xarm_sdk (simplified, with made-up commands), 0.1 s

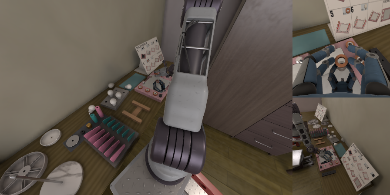R 773 -505 85, 81 -16 -56, -19 -98 0, 33, tips 18 -24 147, 18 24 147, -18 25 146, -18 -25 147. Base. Camera 296 132 571, 49 -50 -72, -71 -70 0
arm.set_servo_cartesian([772.9, -505.1, 84.8, 179.8, -56.0, -10.8])
arm.set_gripper_position(221)
arm.move_thumb(18.4, -24.4, 146.7)
arm.move_index(18.4, 24.3, 146.5)
arm.move_middle(-18.4, 25.3, 146.3)
arm.move_ring(-18.4, -25.5, 146.8)
base.move(0.0, 0.0, 0.0)

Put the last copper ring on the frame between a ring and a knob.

arm.set_servo_cartesian([731.4, -550.6, 89.0, 180.0, -56.7, -15.1])
arm.set_gripper_position(224)
arm.move_thumb(18.4, -24.1, 146.7)
arm.move_index(18.4, 24.7, 146.6)
arm.move_middle(-18.4, 20.3, 144.9)
arm.move_ring(-18.4, -18.5, 145.8)
base.move(0.1, 0.0, 0.0)
